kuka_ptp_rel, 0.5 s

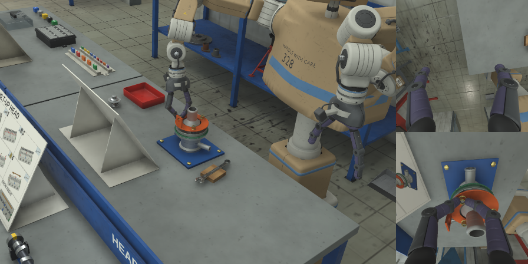R joints 108 36 -125 100 -55 15 -28, 403 -249 133, -1 17 -98, -100 -4 0, 7, tips 0 -11 145, 0 12 146. L joints -24 147 24 89 -76 50 -149, 372 428 382, 0 0 -100, 0 -100 0, 126, tips 0 75 146, 0 -74 147. Torso joints 603. Base. Camera 1099 991 961, -45 -72 -53, -86 50 6

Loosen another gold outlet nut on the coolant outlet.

R: PTP_REL {A1 -0.93, A2 -2.89, A3 -0.38, A4 -4.87, A5 -1.73, A6 4.63, A7 -21.40}
R: GRIP(0.0)
L: PTP_REL {A1 -0.14, A2 -0.43, A3 0.22, A4 0.54, A5 0.26, A6 -0.54, A7 0.53}
SET_torso({t1 2.9})
